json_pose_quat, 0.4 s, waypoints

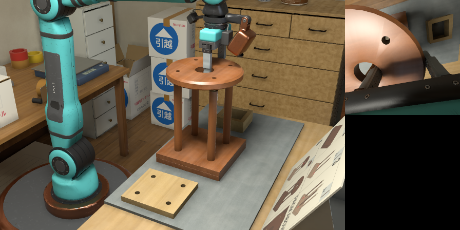R 609 133 263, 0 0 -100, -15 99 0, 81. Camera 1195 -793 659, -56 70 -45, 78 62 -1
{"arm": {"position": [0.609, 0.133, 0.263], "rotation": [0.000, 0.073, -0.997, 0.001], "gripper": 0.081}}

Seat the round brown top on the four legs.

{"arm": {"position": [0.609, 0.132, 0.251], "rotation": [0.000, 0.073, -0.997, 0.006], "gripper": 0.071}}
